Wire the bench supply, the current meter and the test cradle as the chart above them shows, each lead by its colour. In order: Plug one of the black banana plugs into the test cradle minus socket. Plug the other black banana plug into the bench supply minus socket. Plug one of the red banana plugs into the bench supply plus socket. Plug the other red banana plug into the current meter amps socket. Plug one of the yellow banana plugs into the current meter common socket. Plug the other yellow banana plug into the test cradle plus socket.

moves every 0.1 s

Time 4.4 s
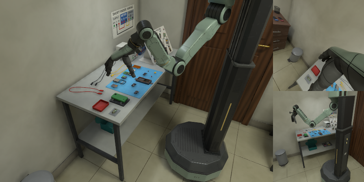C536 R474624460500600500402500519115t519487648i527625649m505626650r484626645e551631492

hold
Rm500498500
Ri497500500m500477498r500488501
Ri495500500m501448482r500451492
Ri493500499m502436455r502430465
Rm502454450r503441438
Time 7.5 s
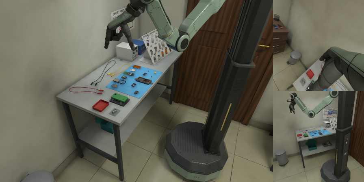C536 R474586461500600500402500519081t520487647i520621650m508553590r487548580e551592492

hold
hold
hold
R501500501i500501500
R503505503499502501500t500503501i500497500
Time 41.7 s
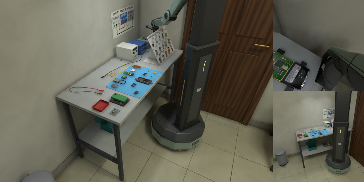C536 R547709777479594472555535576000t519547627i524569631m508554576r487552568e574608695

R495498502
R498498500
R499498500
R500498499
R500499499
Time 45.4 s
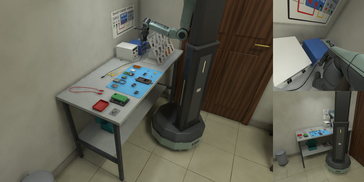C536 R505677695486599490501510600012t522534629i523579630m508552589r487549579e595631636

R460501453507487505500
R457505455508487507500
R455507456509487508500
R456507458508487508500
R457507459506488507500
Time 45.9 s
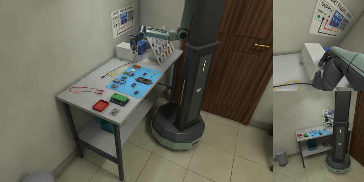C536 R484679673478597502480493598012t522534629i523579630m508552589r487549579e592631635

R460506461504488505500
R463504463502489503500
R466504465500490502500
R468503467498491500500
R470501468497491499500
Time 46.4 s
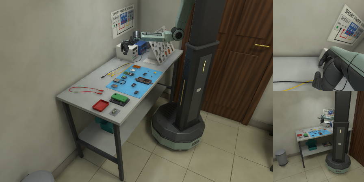C536 R461681651472596501460487591012t522534629i523579630m508552589r487549579e579629633

R470501467497491498500
R470501467498492498500
R470501467498492498500
R470501468498492498500
R471501468498492499500
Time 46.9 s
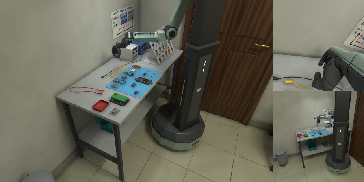C536 R446682635476597494447492584012t522534629i523579630m508552589r487549579e563625629

R471501468498491498500
R471501468498492498500
R471500468498492498500
R471501468498492498500
R473500471498492498500
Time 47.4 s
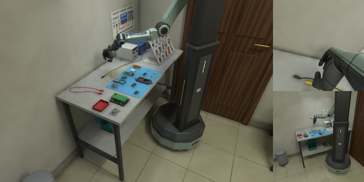C536 R428683615482598488433497574012t522534629i523579630m508552589r487549579e545615622

R477500475499493498500
R483500481499495499500
R489500487499497500500
R494500493
hold
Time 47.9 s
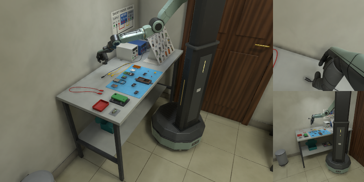C536 R420683605485598485427500569012t522534629i523579630m508552589r487549579e534607618

hold
hold
hold
R500503500e500504500
R500510500e500511500
R500518500e499517500
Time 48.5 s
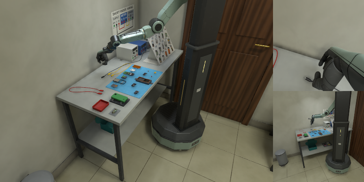C536 R420686605485598485427499569012t522534629i523579630m508552589r487549579e534609618

R500524500e498519500
R500525500e498519500
R500522500e499519500
R500519500e500520501
R500519500e500520501
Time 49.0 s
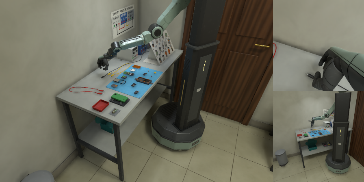C536 R420699605485598485427499569012t522534629i523579630m508552589r487549579e533620617

R500519500e500521501
R500520500e500521501
R501518500e501521501
R500512500e502521501
R500504500
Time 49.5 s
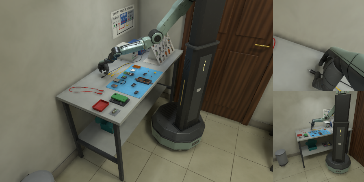C536 R420708605485598485427499569012t522534629i523579630m508552589r487549579e534631617

hold
hold
hold
hold
R500503500
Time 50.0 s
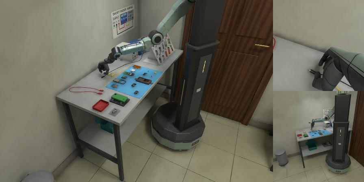C536 R420708605485598485427499569012t522534629i523579630m508552589r487549579e534632618

R500507500
R500512499500500499500
R499515498
R499515498
R500513499
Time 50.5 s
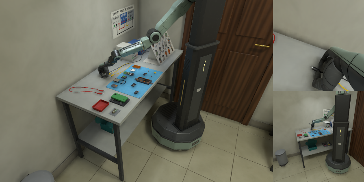C536 R419716604486598485427500569012t522534629i523579630m508552589r487549579e530628616

R501509500
R500505500
R500502500
hold
hold
R501501500t500503500i500497500
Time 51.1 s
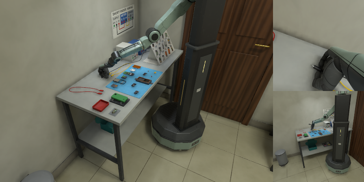C536 R420718604486598485427500569012t522534629i523579630m508552589r487549579e528626616

Rt500505500i500496500
R500501500i500495500
R500502500i500495500
R500501501i500495500
Ri500495500
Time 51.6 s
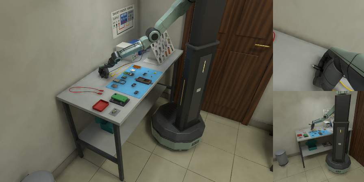C536 R420718604486598485427500568004t522539628i524572630m508552589r487549579e528626616

Rt500502500i500495500
R500501500t500503500i500495500
Rt500503500i500498500
Rt500501500i500498499
Rt501505498i501495497m500500497r500500498
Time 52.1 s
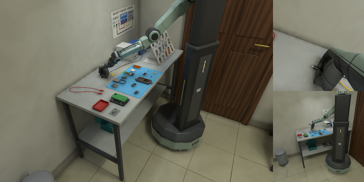C536 R420718604486598485427500569000t522541628i524568631m508552589r487549579e528626616

Rt501508496i502491495m500500496r500500496
Rt501509496i502491495
R500497500t501510496i502490495m500500496r500500497e500495500
R500489500m500500496r500500497e500488500
R500481500t502510496m500500496r500500497e501483501
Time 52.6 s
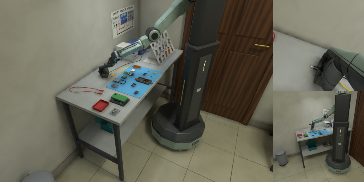C536 R420717604486598485427500569000t522542628i525566630m508552584r487549575e528624616

R501475500m500500496r500501497e504484502
R501474500m500500496r500501497e504484502
R500478500e501481501
R500481500m500501497r500501497e499480500
R500481500e499480500
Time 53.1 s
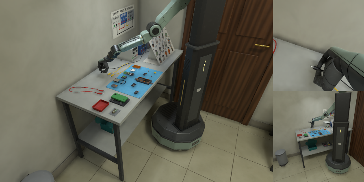C536 R420703604486598485427500569000t522542628i525566630m508553577r487550570e529614616

R500480500e500480501
R500480500m500501499r500501499e500480501
R500482500e498479500
R500487500e494475499
Re495484499
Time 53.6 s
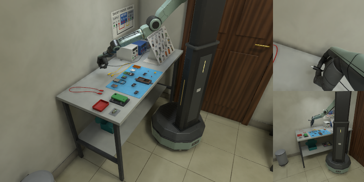C536 R420693604486598485427500569000t522542628i525566630m508554576r487551568e528602616

hold
hold
hold
hold
hold
hold
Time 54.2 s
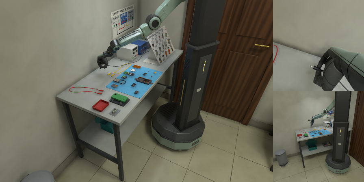C536 R420693604486598485427500569000t522542628i525566630m508554576r487551568e528601615

R500496504500501501500t503512495i502488494
R500491508500503502500t503517492i503484491
R500484514501507504500t503516492i502485491
R499478521502510506500t502512494i501488493r499501499
R502474529503512506500t502509496i501491495m500500499
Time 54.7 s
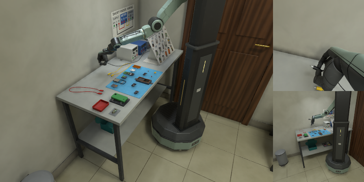C536 R419687610479597488434495575000t522542628i525566630m508554576r486552568e533606618

R506473536503515506500t502511495i502489494r500500499
R511476540502517505500t503513494i503487493
R517480543501517503500t503515493i503486492m500500501
R523486545500517501500t503517491i504484490
R527491547499518500500t503519490i504483489r500500501
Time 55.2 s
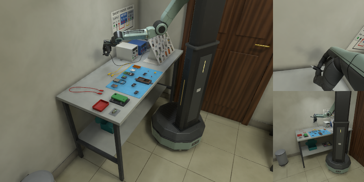C536 R426674633470595498461489591000t523542628i525566631m508554575r486552567e544615624

R529493548499518499500i504483489
R530494547498517499500
R530494547498518500500
R530494548498518500500
R530494548498518500500
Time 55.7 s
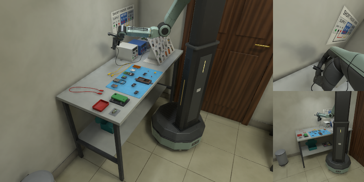C536 R443670659470595504493494600000t523543628i525566631m508554576r486552568e552620632

R531494547498518500500
R531494545499517500500
R533497540499517499500
R537500530499517499500
R541504520500516499500
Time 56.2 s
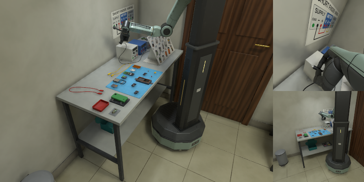C536 R461668681471595510525498597000t523543628i525566631m508554576r486552568e559624638

R545509507501515499500
R548513497502515499500
R549517491503514498500
R548521490503513496500
R543526493503511494500
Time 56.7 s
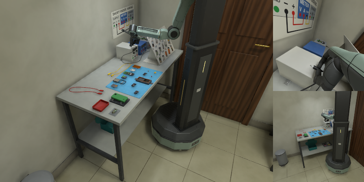C536 R487676681477595520550494586000t523543628i525566631m508554576r486552568e574628636

R537531498504509492500
R529537502505506491500t502517491i503484490
R520538505505504491500t502512494i503488493m500500499r500500499
R512537507504503492500i502488493
R505533507503502493500t502514493i500486492
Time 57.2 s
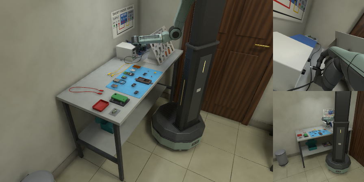C536 R502695683494595530557478579000t522543628i529566631m508554575r486552567e575629636

R501526506502501496500t503516492i499485491
R498519504500501498500t504518490i504483489m500500501
R497512502i503482488
R498506500500500500500r500500501
R499502500t503517491i503484490
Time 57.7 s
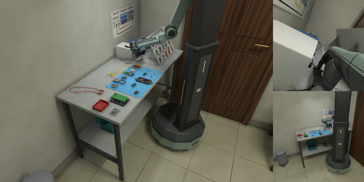C536 R502705685499595532558474578000t523543628i525566631m508554576r486552567e568627636

Rt502513494i502488493m500500499r500501500
R500500500t502508496i501492495
Rr500500499
hold
Rr500499500
